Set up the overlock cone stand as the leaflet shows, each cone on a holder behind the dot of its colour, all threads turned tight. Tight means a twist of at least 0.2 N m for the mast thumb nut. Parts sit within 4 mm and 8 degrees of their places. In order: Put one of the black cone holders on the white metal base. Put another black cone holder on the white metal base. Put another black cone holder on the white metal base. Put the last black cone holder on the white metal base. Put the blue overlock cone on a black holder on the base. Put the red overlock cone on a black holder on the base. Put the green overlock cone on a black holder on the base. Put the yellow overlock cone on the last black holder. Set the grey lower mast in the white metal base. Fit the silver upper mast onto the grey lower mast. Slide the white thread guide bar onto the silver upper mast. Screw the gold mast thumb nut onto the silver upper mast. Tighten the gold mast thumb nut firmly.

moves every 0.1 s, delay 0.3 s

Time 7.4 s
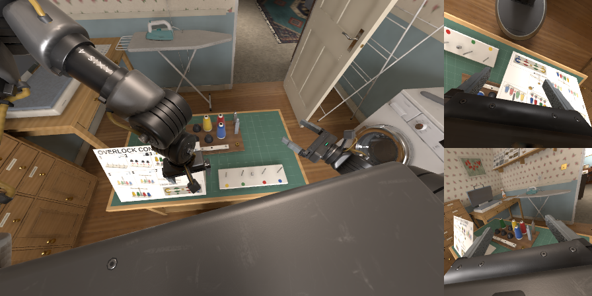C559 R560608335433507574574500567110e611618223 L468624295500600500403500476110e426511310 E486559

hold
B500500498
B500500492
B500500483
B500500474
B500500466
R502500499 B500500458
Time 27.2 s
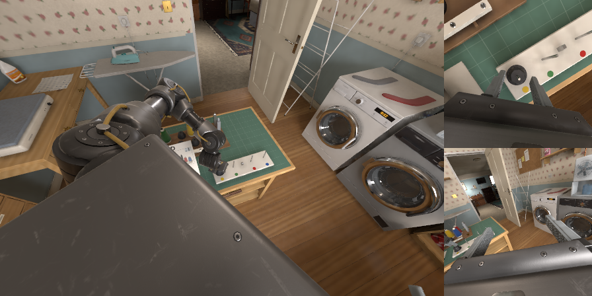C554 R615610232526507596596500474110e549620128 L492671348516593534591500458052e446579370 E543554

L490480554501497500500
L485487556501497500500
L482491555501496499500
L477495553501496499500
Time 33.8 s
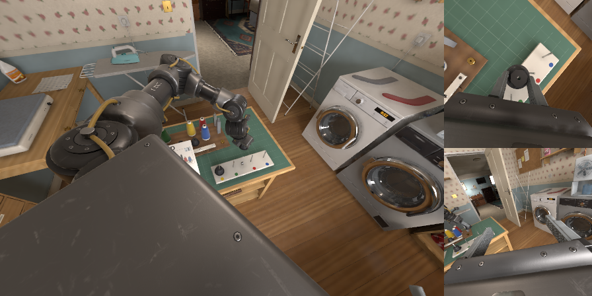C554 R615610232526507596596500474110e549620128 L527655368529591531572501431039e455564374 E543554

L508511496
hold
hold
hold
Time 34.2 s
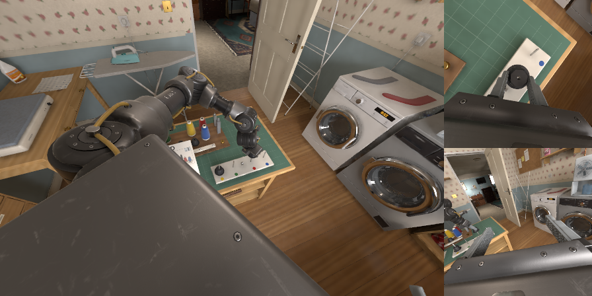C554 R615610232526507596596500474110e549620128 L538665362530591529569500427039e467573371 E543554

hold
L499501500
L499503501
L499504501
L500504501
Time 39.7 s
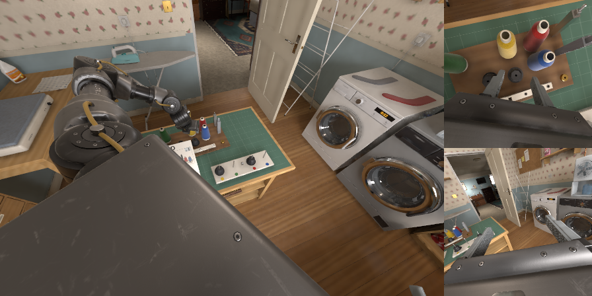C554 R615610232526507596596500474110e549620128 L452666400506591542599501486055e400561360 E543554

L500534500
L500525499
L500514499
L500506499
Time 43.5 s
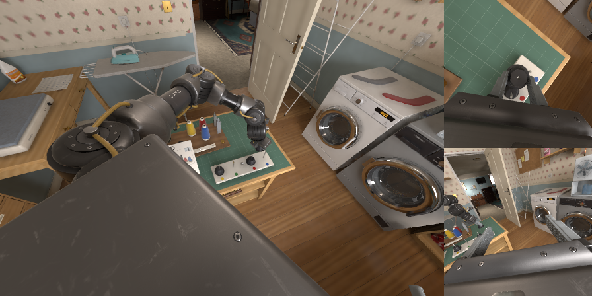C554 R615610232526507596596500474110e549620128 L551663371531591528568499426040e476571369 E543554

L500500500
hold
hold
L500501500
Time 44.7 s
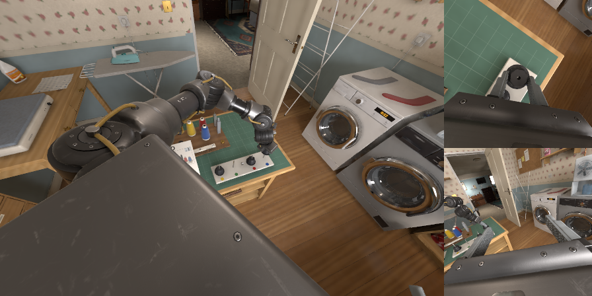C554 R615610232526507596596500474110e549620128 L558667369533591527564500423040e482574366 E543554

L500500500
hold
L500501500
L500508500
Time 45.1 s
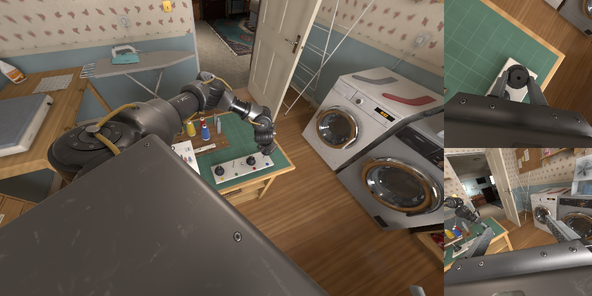C554 R615610232526507596596500474110e549620128 L558668369533591527564500423040e482575366 E543554

L500517500
L499526500
L500530500
L499528500
L500521500
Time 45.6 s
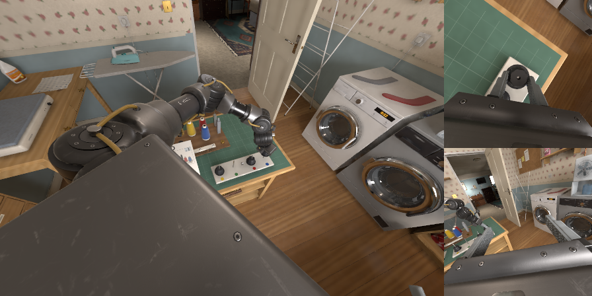C554 R615610232526507596596500474110e549620128 L558674369533591527564500423040e483578365 E543554

L499514500
L500510500500500499512
hold
L500502500
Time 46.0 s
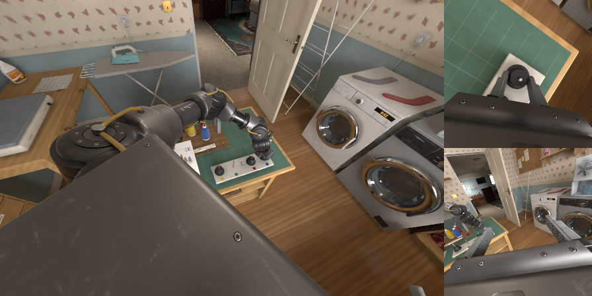C554 R615610232526507596596500474110e549620128 L558682369533591527564500423040e484583362 E543554

hold
hold
hold
L500488500
L500475500e499482508
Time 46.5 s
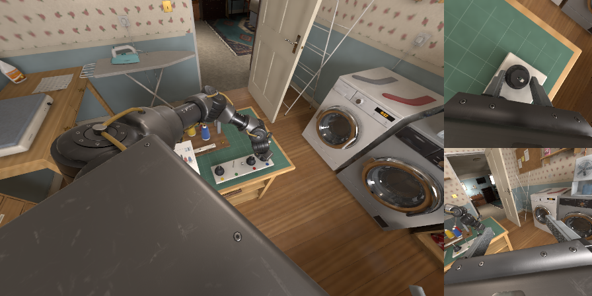C554 R615610232526507596596500474110e549620128 L558684369534590527563499423052e483585362 E543554

L498460501500499500500
L492454501500498501500
L479452504500496501500
L464460507499494501500
L451471510499491500500
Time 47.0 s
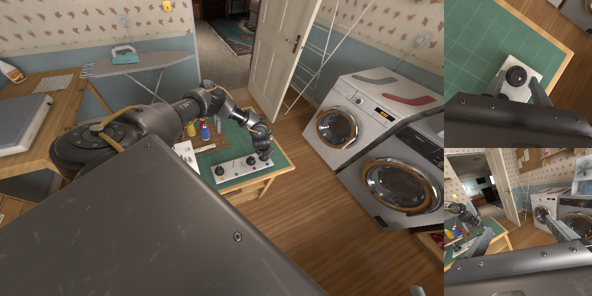C554 R615610232526507596596500474110e549620128 L557676369533590527564499423052e482579364 E543554

L445480511499490500500
L442488512499490501500
L441494511499490501500e453491506
L441498511499489501500e453491504
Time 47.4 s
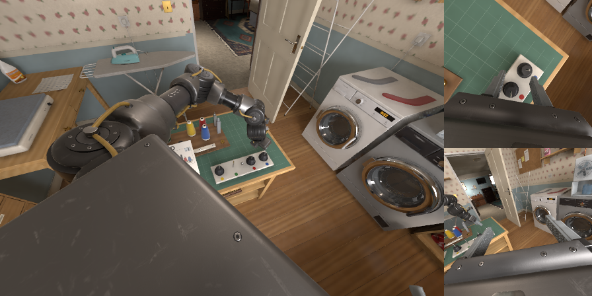C554 R615610232526507596596500474110e549620128 L543659372531590530571499429052e466568372 E543554

L441499511499489501500
L441501511499489501500
L440501511499489501500
L441501511499490501500
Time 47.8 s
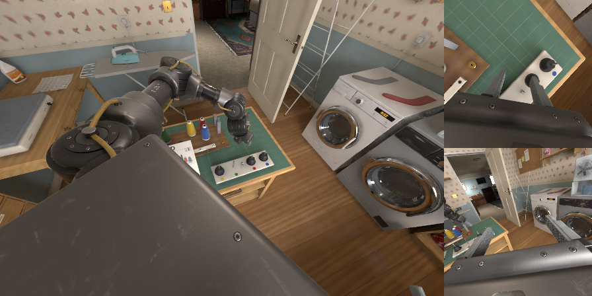C554 R615610232526507596596500474110e549620128 L523657376526591532579499438052e452566374 E543554

L441500511499490501500
L441500511499490501500
L441500511499489501503
L440500511499489501500
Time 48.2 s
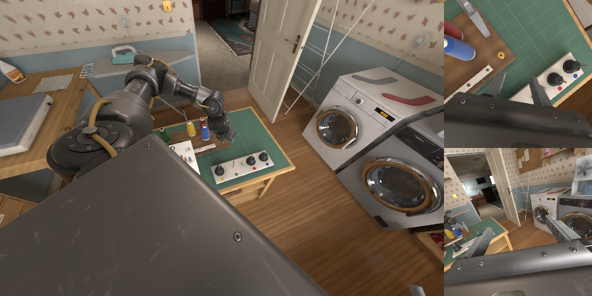C554 R615610232526507596596500474110e549620128 L500657381521592534587499451052e432564372 E543554

L441500511499489500500
L441500511499490500500
L441500510499489500500
L441500510499489501500
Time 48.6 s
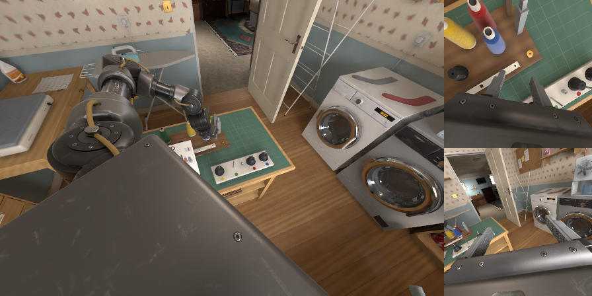C554 R615610232526507596596500474110e549620128 L477657385514592536593500464055e412561366 E543554

L442500510499490501500
L443502510499490501500
L449504509499491500500
L461507507499493500500
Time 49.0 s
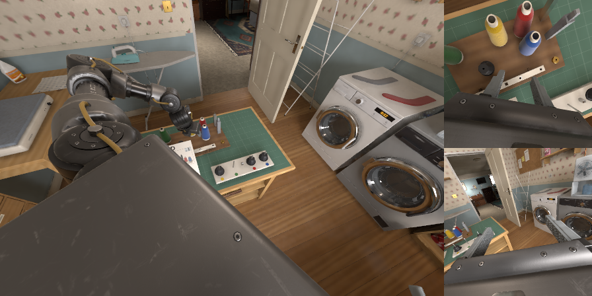C554 R615610232526507596596500474110e549620128 L451657390508593536598499479055e392556355 E543554

L474508505500495501500
L488506502
L496502501
hold
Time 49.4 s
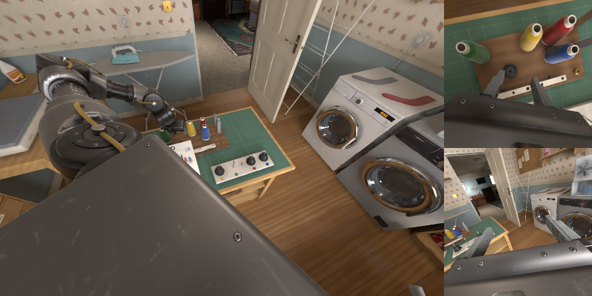C554 R616610232526507596596500474110e549620128 L434658393504593535599499489055e386554350 E543554

hold
L500500500
L500506500
L500517500
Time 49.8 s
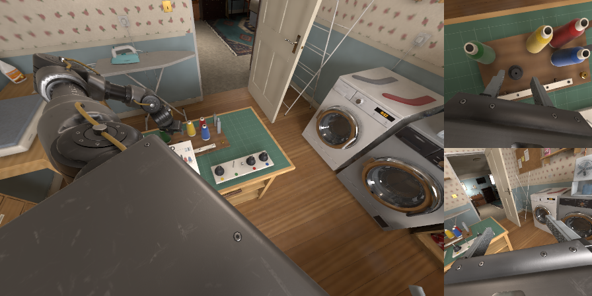C554 R615610232526507596596500474110e549620128 L431660394503593536600500492055e385554349 E543554

L501530500
L500542500
L500546500e523519517
L500544499e524520516
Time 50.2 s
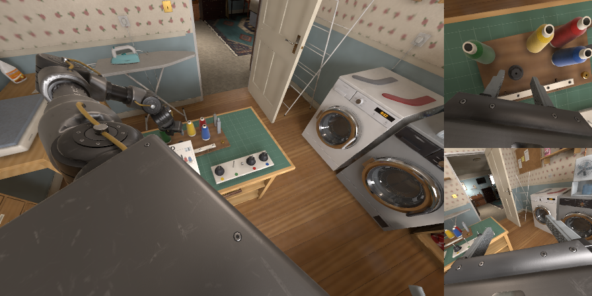C554 R615610232526507596596500474110e549620128 L431664394503593536600500492055e388556351 E543554

L501534500e520517512
L500525499e515514508
L499514499
L499506499
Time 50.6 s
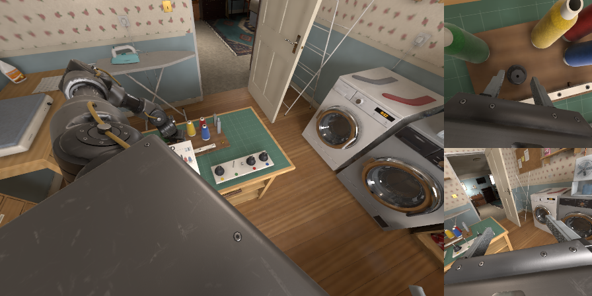C554 R615610232526507596596500474110e549620128 L431681394503593536600500491055e397564357 E543554

hold
hold
L501500500500500499472
hold
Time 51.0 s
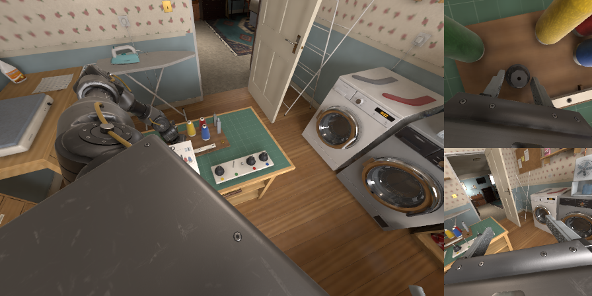C554 R615610232526507596596500474110e549620128 L431686394503593536600501492055e399566358 E543554

hold
hold
hold
hold
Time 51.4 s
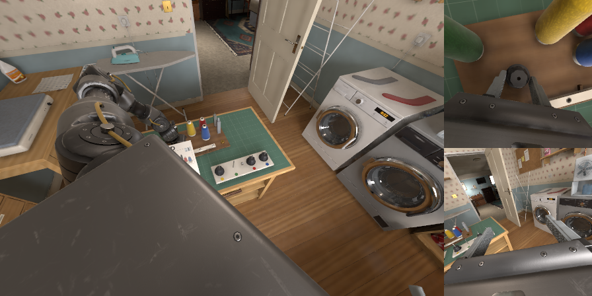C554 R615610232526507596596500474110e549620128 L431686394503593536600500492042e399566358 E543554

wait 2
L501487500
L504474500500501500500
L516463500500503500500
L530460498500504500500
L543463495500506501500
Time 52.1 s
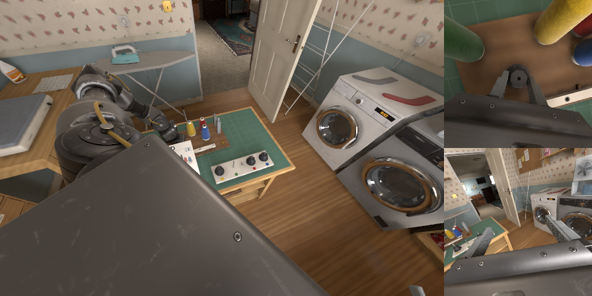C554 R615610232526507596596500474110e549620128 L431682393504593536600500491040e396563357 E543554

L550469493500507501500
L555474491500508500500
L557478488500508500500
L557482484499509500500e534502520
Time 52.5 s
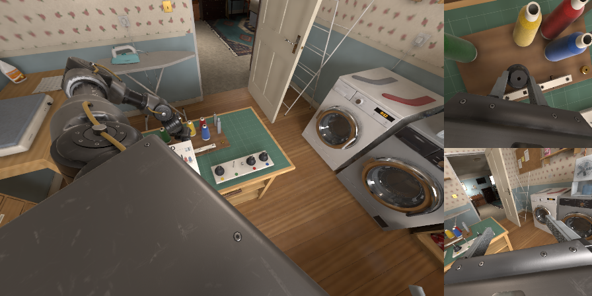C554 R615610232526507596596500474110e549620128 L446668392506593536599500484040e396559358 E543554

L558486480499509500500e541502522
L557491477500509500500e546504521
L556496473500509500500e549508519
L554499470500510500500e551509517
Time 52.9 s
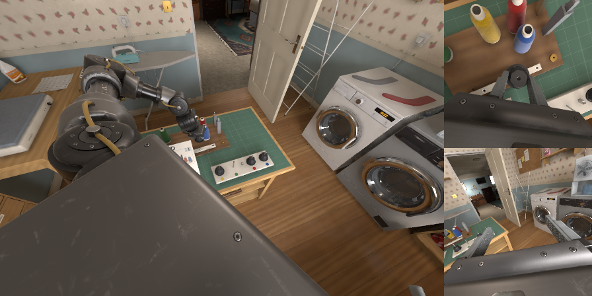C554 R615610232526507596596500474110e549620128 L465661387510593534596500474040e404560363 E543554

L553500466500510500500e555509515
L550501463500509500500e558509512
L547503461500509500500e559511508
L544509460500509500500e558515504
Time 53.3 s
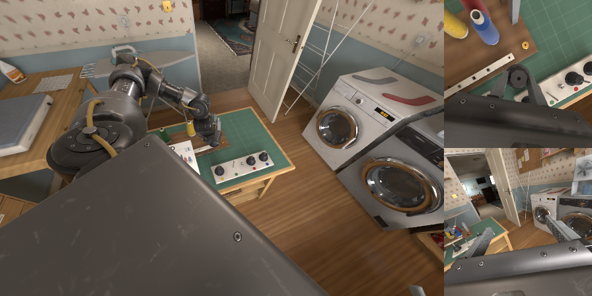C554 R615610232526507596596500474110e549620128 L487659376514593533592500462040e423562370 E543554

L538513463500508500500e553518499
L528514470500506500500e541516497
L518512479e529513496
L508507489500502500500e513507498
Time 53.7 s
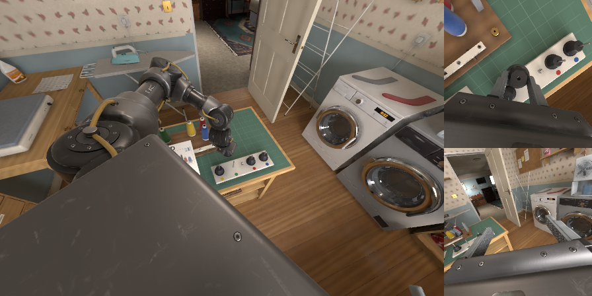C554 R615610232526507596596500474110e549620128 L505661361518593531587500451040e445567373 E543554

Le504502500
hold
hold
hold
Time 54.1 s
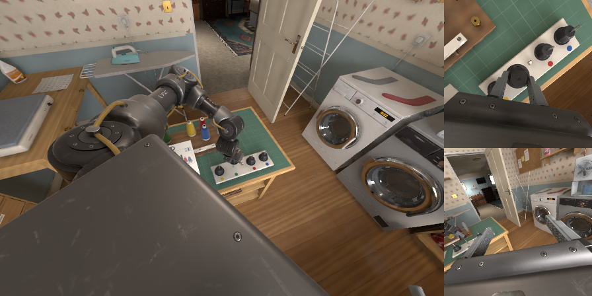C554 R615610232526507596596500474110e549620128 L511665353519593531585500447040e458572372 E543554

L501501500
L501503500
L500504500
L500505500500500499500
L500505500
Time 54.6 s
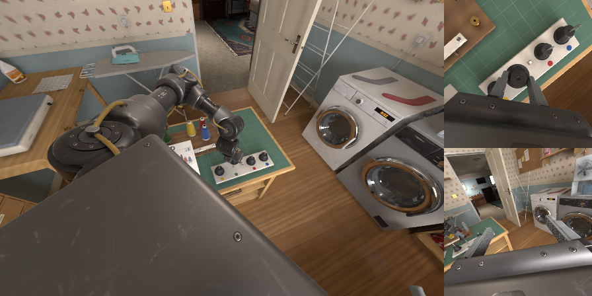C554 R615610232526507596596500474110e549620128 L511665353519593530584500446040e458572372 E543554

L500505500
L500503500
L500502500
hold
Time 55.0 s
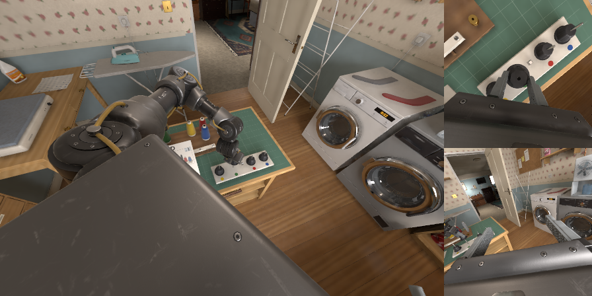C554 R615610232526507596596500474110e549620128 L511667353520593530584499446040e458573372 E543554

hold
hold
L500508500
L500517500
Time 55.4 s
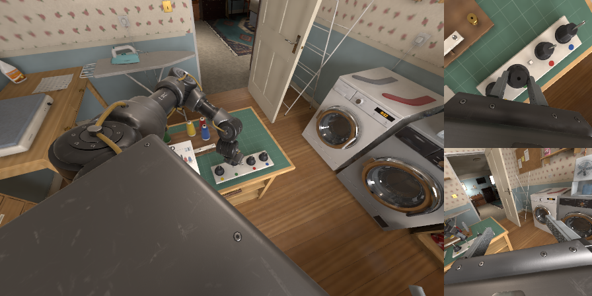C554 R615610232526507596596500474110e549620128 L511668353520593530584499446040e457574372 E543554

L500526500
L500530500
L499527500
L499521500
L500514500
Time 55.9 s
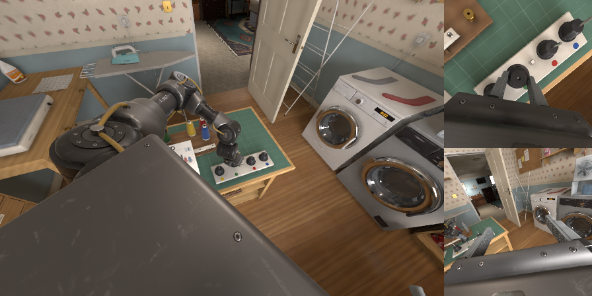C554 R615610232526507596596500474110e549620128 L511674353520593530585499447040e457578371 E543554

L500510500500500500512
hold
hold
hold
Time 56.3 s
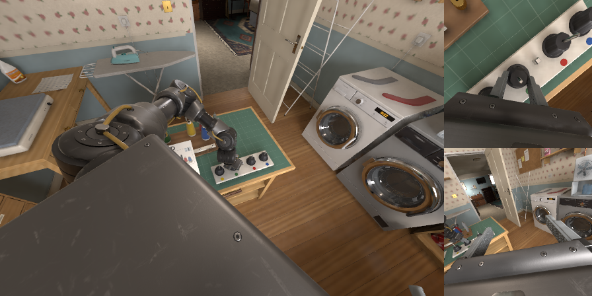C554 R615610232526507596596500474110e549620128 L511683353520593530584499446040e455584368 E543554

hold
hold
R500498500 L500498500e503496500
R500491500e500491500 L500491500e503489501
R500483500e500483500 L500483500e502482500
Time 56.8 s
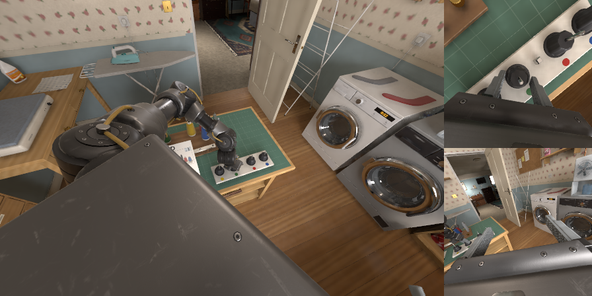C554 R615610232526507596596500474110e549620128 L511684353520593530584499447052e455584368 E543554

R500479500e500478500 L500479500e501479500
R500482500e499480500 L500482500e501482499
R500489500e499488500 L500489500e501489500
R500496500
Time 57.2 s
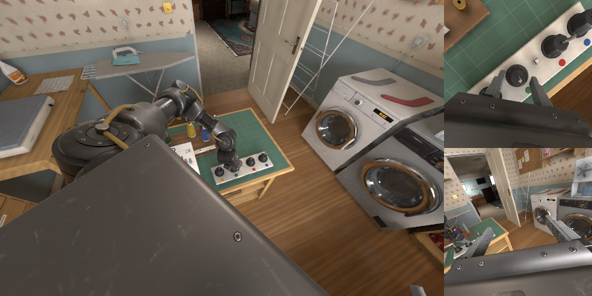C554 R615610232526507596596500474110e549621128 L511684353520593530585499447052e456585368 E543554

hold
hold
hold
hold
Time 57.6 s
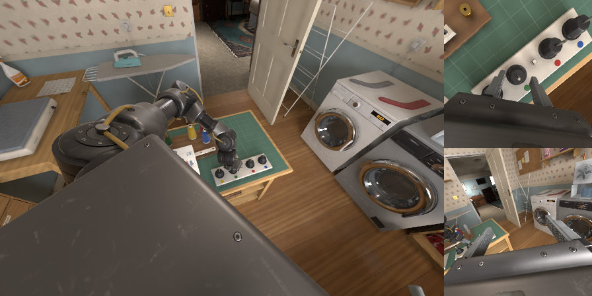C554 R616610232526507596596500474110e549620128 L511685354520593530584499447052e456584368 E543554

L499488501
L496476504501499500503
L488470516501497500500
L478473529501496500504
L469481542501494500500
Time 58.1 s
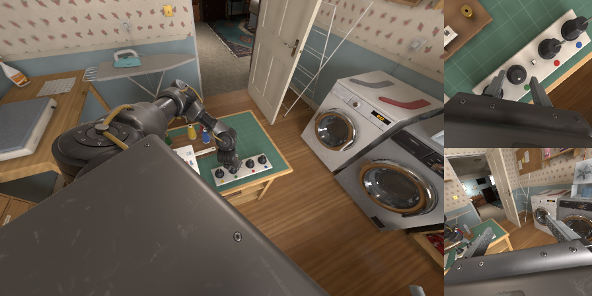C554 R616610232526507596596500474110e549620128 L511682354520593530585499447052e456583369 E543554

L465488547501493500500
L463493549501493499500e455481499
L463493549501493499504
L463493550502493499500
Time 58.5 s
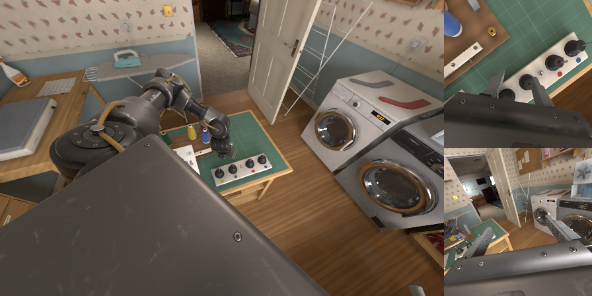C554 R616610232526507596596500474110e549620128 L501672368518593534588500453056e441573372 E543554

L464493549502493500500
L464494548502493500500
L464493549502492499503
L465494547501493499500
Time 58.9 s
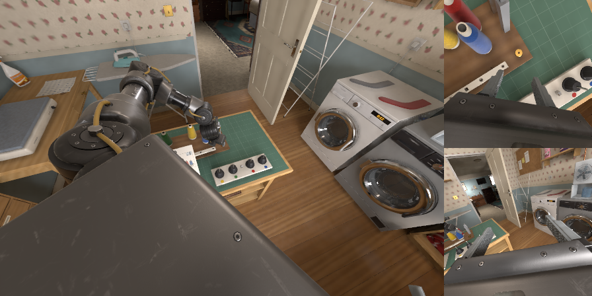C554 R616610232526507596596500474110e549620128 L488670385516592536592500461060e428568371 E543554

L467494543501494500500
L474495533501495500500
L483496523501496500500
L491498512
